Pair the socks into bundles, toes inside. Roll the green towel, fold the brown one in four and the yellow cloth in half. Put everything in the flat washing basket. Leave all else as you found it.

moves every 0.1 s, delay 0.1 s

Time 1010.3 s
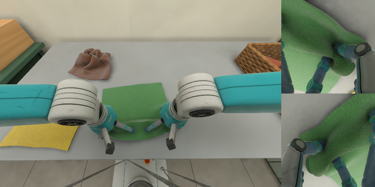C555 R522594286492599514456484588010t500486621i580500620m500510619r424500622e596523270 L472593283505599516470516406007t500522622i583500618m500502623r420500620e400527261 E500554

Ri497500501
Ri497500501
Ri496500502 Li496500502m500524482
R500498499499501499500 L498501497498499501500r501500500
R500492498497502498500 L498495496496499502500e501497506
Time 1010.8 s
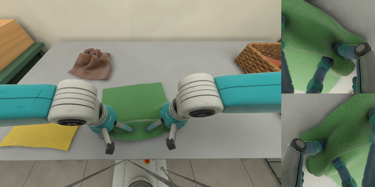C555 R522594286492599513456485588010t500486621i579500620m500510619r424500622e596523270 L472593283505599515470516406006t500521622i581500619m500502624r424500622e400527261 E500554

R500488498496502497500 L498491496495499502500t500485493i497500502
R500487497496501497500 L499488496494498502500i497500502m500523482
R500487496495501498500 L499487495494498502500i497500502
R500487495495501498500 L500487495495498502500m500522483
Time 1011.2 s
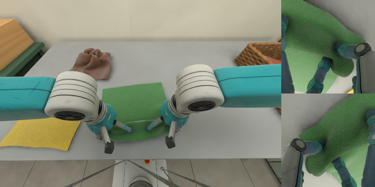C555 R522589285496600508457491590010t500486621i576500622m500509619r424500622e595521272 L472589281503600508472508404006t500522622i578500621m500503623r425500622e400525264 E500554

R500487495494502497500e496494508 L501488495493498503500i498500501
R500488494491502496500 L501488493490498503500
R501488493489502495500t500520487 L501488492488498503500
R501488491488503495500 L501488491488498503500m500521484
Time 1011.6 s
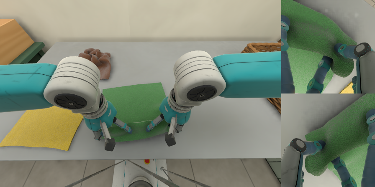C555 R522585282500600499459501591009t500486621i576500622m500508618r424500622e593520274 L472585278499600498475498403006t500522622i576500622m500503623r425500622e402525266 E500554

R500489491488503495500 L501490490488497503500
R500493490488502495500 L501493490488497503500t500485493
R500496490488502495500m500477483 L500495491488498503500
R501497491488503495500 L500497492487497503500m500520485
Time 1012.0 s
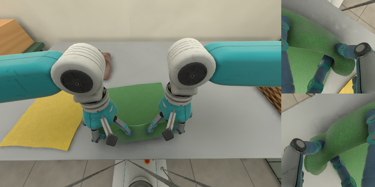C555 R523581278508597479464523590009t500485622i576500622m500507618r424500622e589519277 L473581273495597478479477405005t500522623i576500622m500504623r425500622e406525267 E500554

R501499492487503495500 L501499491486497503500
R501500492487503496500 L501500491486497503500m500520486
R501501492487503496500 L500501492486497503500e508500504
R501501492487503495500t500522485 L500502492486497503500e507496508
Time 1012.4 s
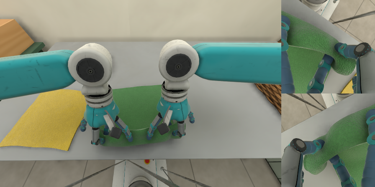C555 R523580274512592463469539587009t500484622i576500622m500506617r424500622e586520277 L473580270493592461484460410005t500523623i576500622m500504623r425500622e409526268 E500554

R501501493489503496500 L500501494490497502500e505495508
L500500497495499501500t500485493m500518487e502497504
Rm500479485
Lm500518488
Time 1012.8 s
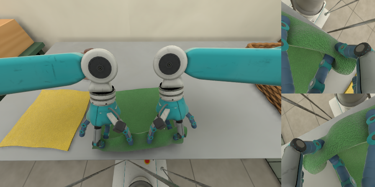C555 R523581272515585449474553581008t500484622i576500622m500506617r424500622e583521276 L474581268492585447488447416005t500523623i576500622m500505623r425500622e411524270 E500554

L499499499
hold
hold
R500502502495501498500 L499502502496499501500t500486494m500517489
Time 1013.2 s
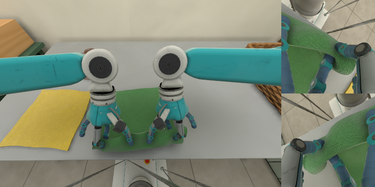C555 R523581272515585449474553581008t500484622i576500622m500506617r424500622e583521276 L474581267492584447488446417005t500523623i576500622m500505623r425500622e411524270 E500554

R500504505490501497500 L498504504490498502500m500516489
R500505506488501496500 L498506506488498502500
R500506505488501496500e481497507 L498506506488499502500m500514491
R501508505489502496500e480494509 L499507505488499502500t500487495m500511493e516497508
